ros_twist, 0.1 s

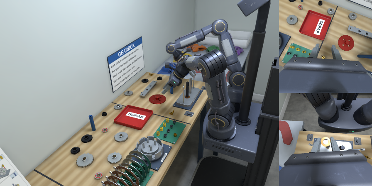R 324 -133 178, -65 -11 -75, -16 99 0, 33. L 408 129 175, 58 18 -79, 30 -95 0, 42. Base. Camera -97 1165 860, 47 -71 -52, -86 -51 -9

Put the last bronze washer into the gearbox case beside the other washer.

right_twist: {linear: {x: 0.032, y: 0.016, z: -0.027}, angular: {x: -0.02, y: 0.04, z: 0.05}}
right_gripper: {position: 0.000}
left_twist: {linear: {x: 0.081, y: 0.229, z: -0.045}, angular: {x: -0.01, y: -0.08, z: 0.33}}
left_gripper: {position: 0.042}
cmd_vel: {linear: {x: 0.000, y: 0.000}, angular: {z: 0.00}}
